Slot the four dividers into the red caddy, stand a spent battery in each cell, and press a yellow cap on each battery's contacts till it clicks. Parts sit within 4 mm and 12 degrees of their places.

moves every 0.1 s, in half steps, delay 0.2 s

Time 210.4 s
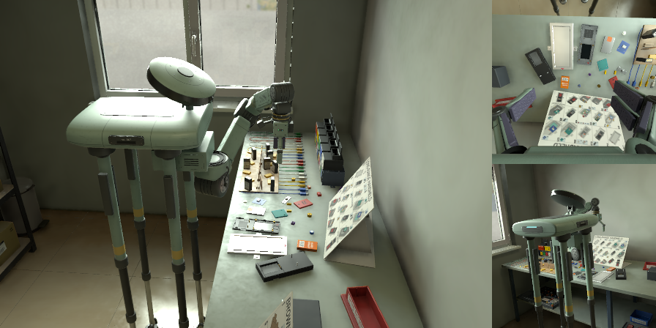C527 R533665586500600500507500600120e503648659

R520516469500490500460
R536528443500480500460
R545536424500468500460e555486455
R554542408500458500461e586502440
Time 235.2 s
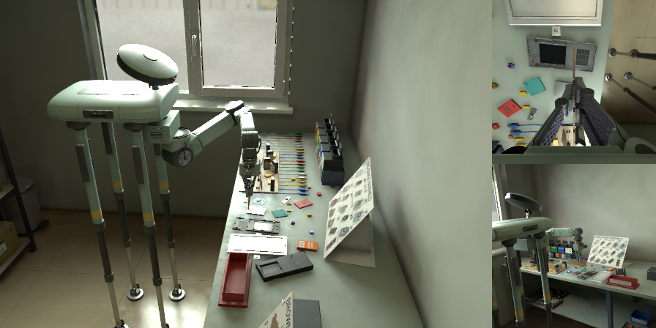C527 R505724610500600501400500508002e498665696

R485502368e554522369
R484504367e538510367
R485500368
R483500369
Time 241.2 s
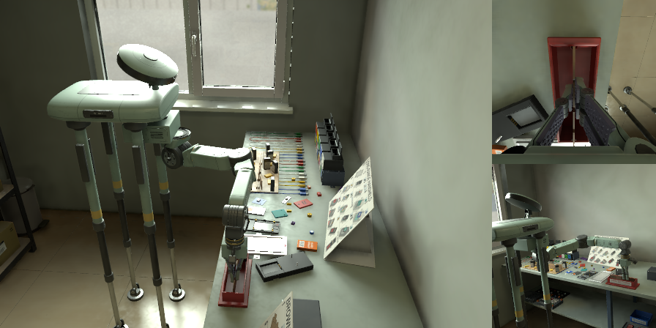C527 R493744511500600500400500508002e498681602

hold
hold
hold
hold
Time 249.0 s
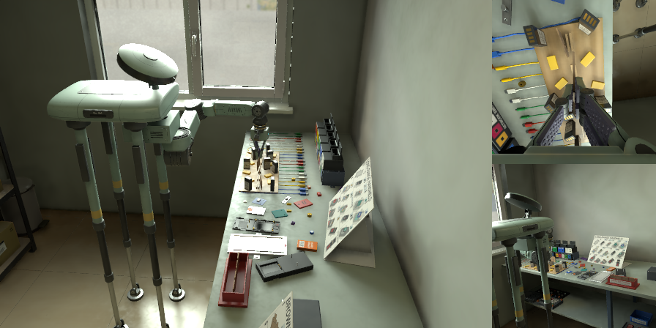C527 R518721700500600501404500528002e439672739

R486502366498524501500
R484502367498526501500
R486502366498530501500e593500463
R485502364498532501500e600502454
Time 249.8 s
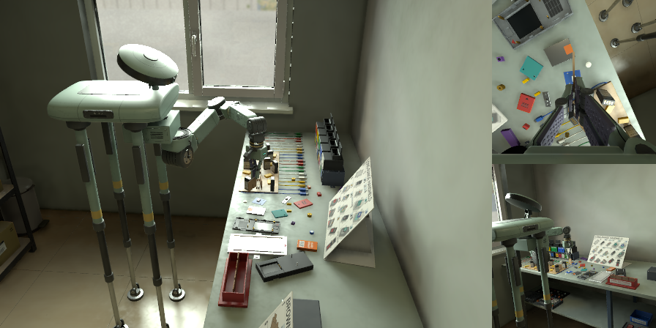C527 R513721643500600501423499564002e476667721

R485502364497534499500
R487502368498532501500
R486502366498534501500
R487502368497532499500
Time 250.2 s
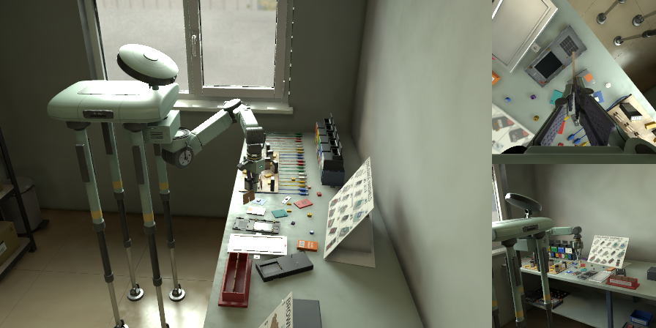C527 R510722614500600501441499581002e495664699

R487500370497532499500
R488502367497532499500
R488502367499532498500
R488502365499530498500
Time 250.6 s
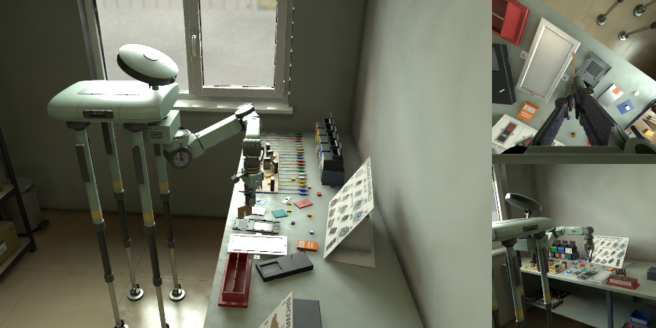C527 R507722586499600500462499593002e507664672

R488502365497528499500
R488502365497528499500
R488502367497526499500
R489502369497524499500
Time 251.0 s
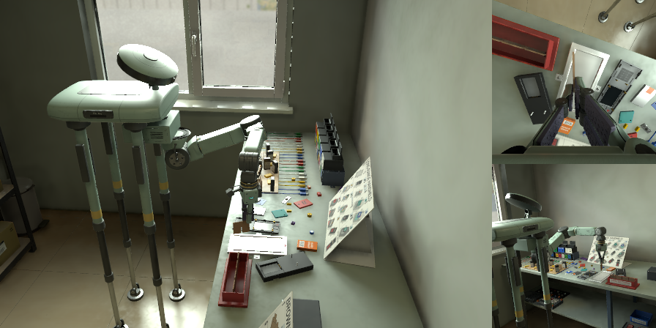C527 R504722557499600500484499599002e509666643

R489502369497522499500
R489502369497520499500
R490504375499518498500
R491506396
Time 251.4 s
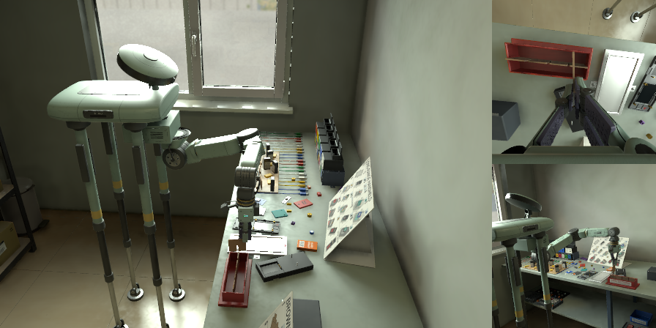C527 R500722525499600500503500600002e502670615

R494510420499504498500e446506422
R501516452497502497500e469500459
R503518475
R506514493
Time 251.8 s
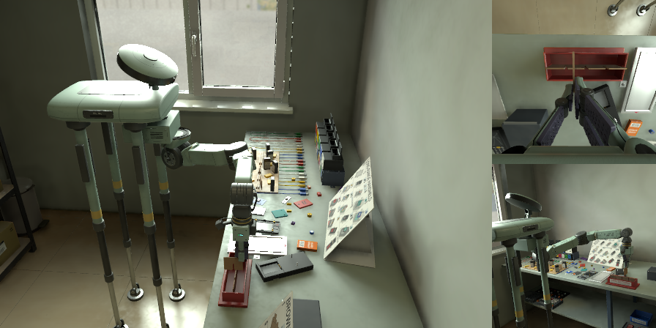C527 R498724508499600501508499600002e491672596

hold
hold
hold
hold
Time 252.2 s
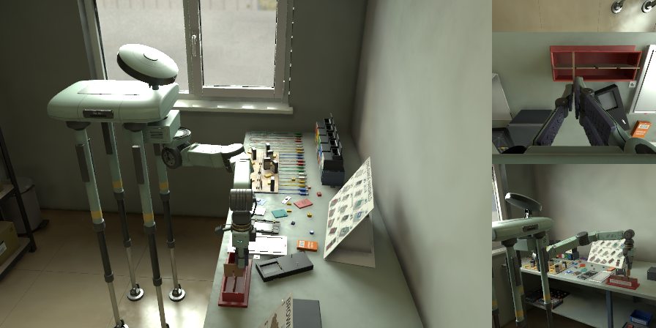C527 R499726506500600500509500600002e491673596

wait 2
R502502499
R506504498501500502500
R508508499501502502500
R506510500
R502510499
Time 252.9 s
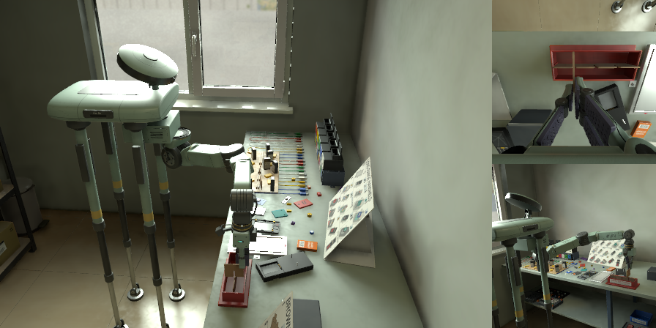C527 R499727506499600500509500600002e491674596

R500510500
R500512500
R500512500
R500512500
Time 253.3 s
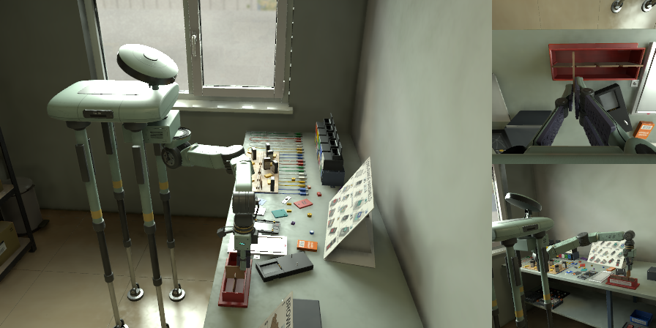C527 R500729506499600500509500600002e491675596

R500512500
R500512500
R500512500
R500510500
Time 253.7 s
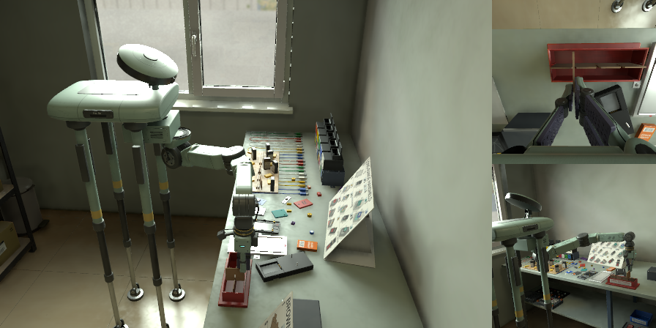C527 R500731506499600500509500600002e492676596

R500512500
R500516500
R502520499
R502520499
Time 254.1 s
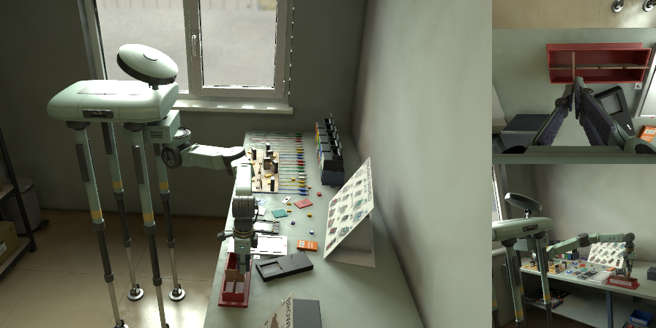C527 R500733506499600500509500600002e492677596

R500512500
R500510500
R500512500
R500512500
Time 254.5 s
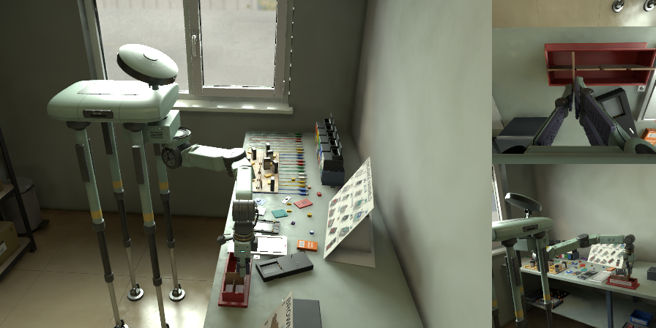C527 R500736506499600500509500600002e493678596

R500512500
R500512500
R500512500
R500512500
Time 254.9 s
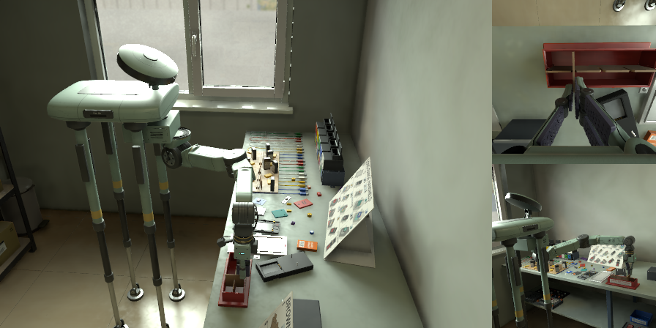C527 R500739506499600500509500600002e493680596

R500512500
R500512500
R500512500
R500512500
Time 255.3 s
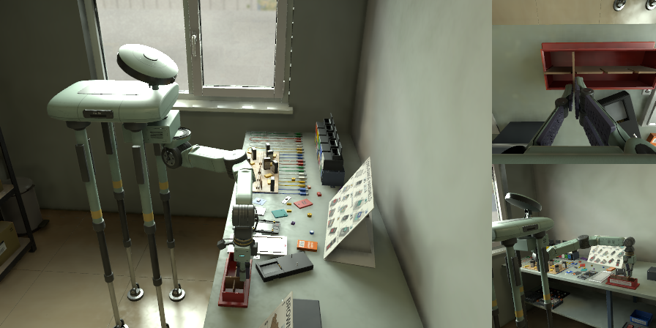C527 R500741506499600500509500600002e493681596

R500512500
R500514500
hold
hold
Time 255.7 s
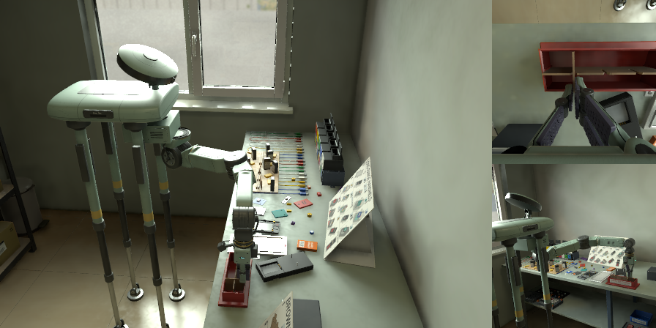C527 R500742506499600500509500600002e494682596

R499508498
R497504499
hold
R498504501500500500510
R500504500500500500506
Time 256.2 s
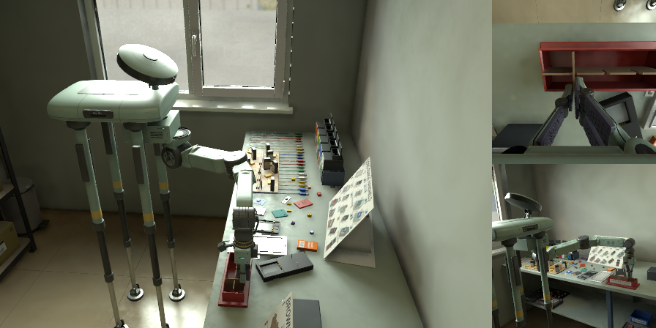C527 R500742506499600500509500600002e493681596

hold
hold
hold
hold
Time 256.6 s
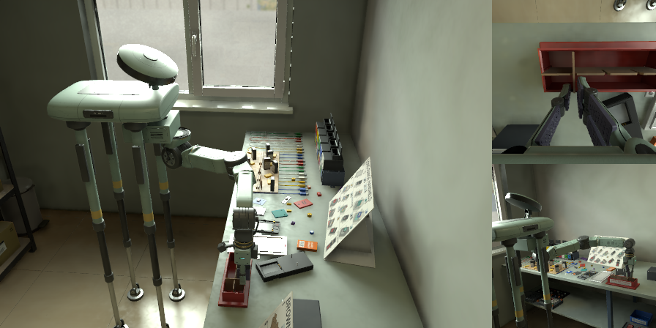C527 R500743506499600500509500600012e493682596

R500478500
R500456504
R501436530500492500500
R505432561502484499503
R510452595500476500503
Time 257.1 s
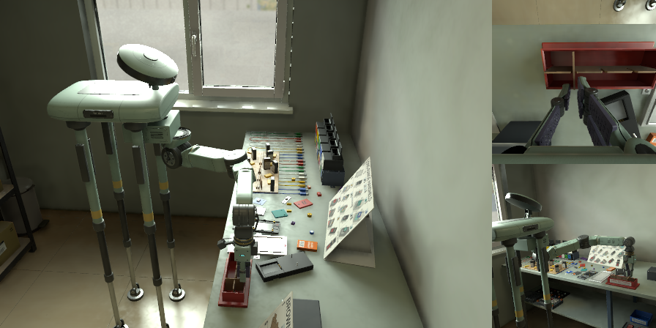C527 R500737507499600500509500600012e494677599

R510480623500470500503
R511496637501466502500
R510500640503464501500
R509500638503462501500
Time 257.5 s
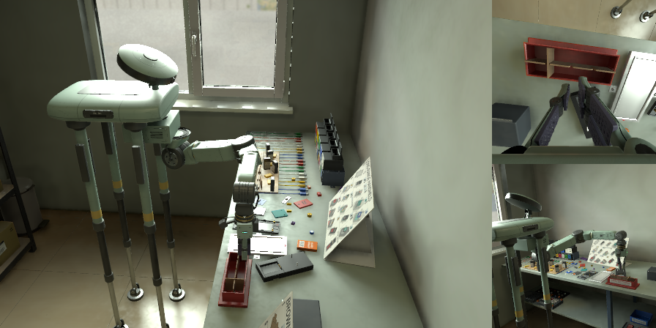C527 R501729529500600499490501599015e505669623

R509500638503460501500e523500635
R510500640501458502500e514506634
R510500640501454502500
R509500636503454501500
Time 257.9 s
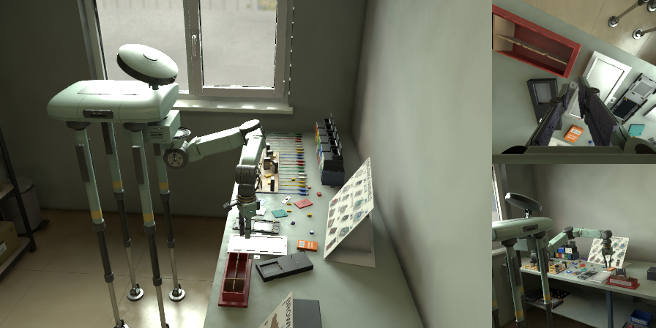C527 R503728558501600499462501593015e510667652

R510500640503452503500e482518634
R512500639503452503500e476532634
R511500637501454502500e456516633
R509500638503454501500
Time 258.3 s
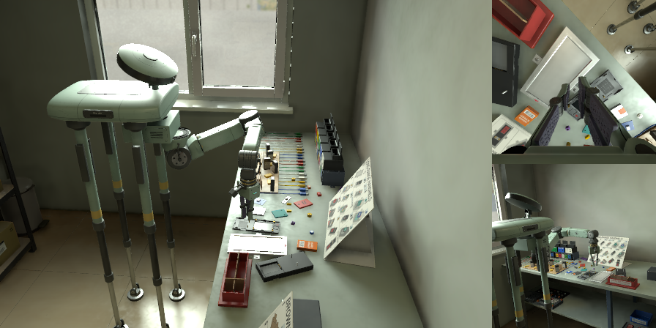C527 R505728587500600500434500575015e506669681

R509500636503454501500
R511500637503454501500
R509500638501454502500
R509500636500458500500
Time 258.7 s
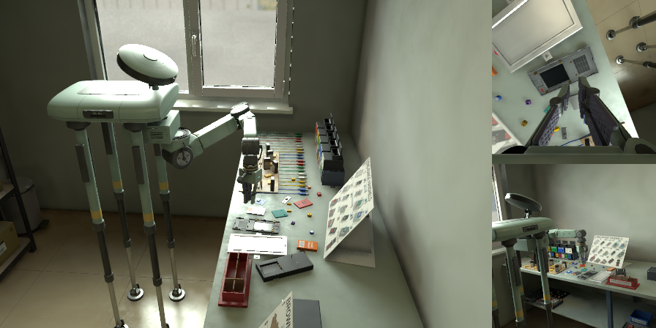C527 R507728616500600500412500548015e490669709

R510500636502460499500
R511500637503460501500
R509500638503462501500e385498563
R509500638503466501500e387498551
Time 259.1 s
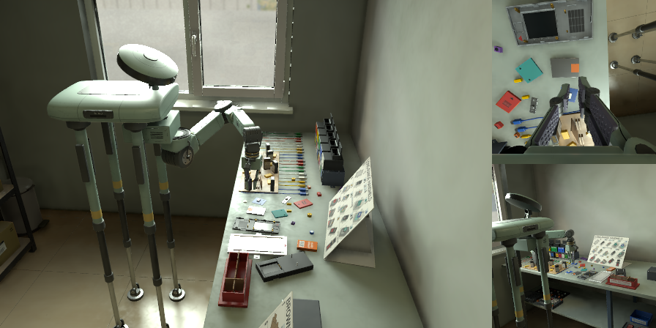C527 R509728646500600500402500519015e467673729

R510498636502470499500e395504539
R512500633500476500500e408514530
R509504627500482500500e423520522
R508514607
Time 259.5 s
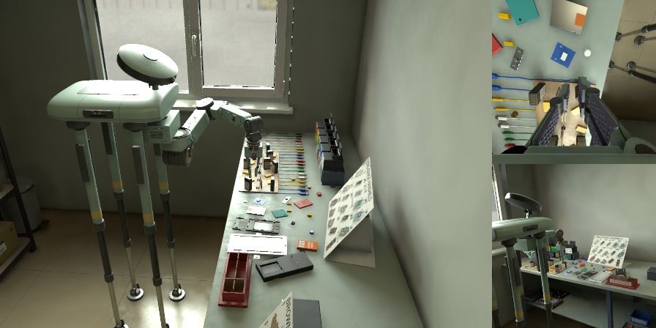C527 R511728674500600500400500495015e444674738

R505524578503498501500
R506528547
R504526520502500499500
R501514504
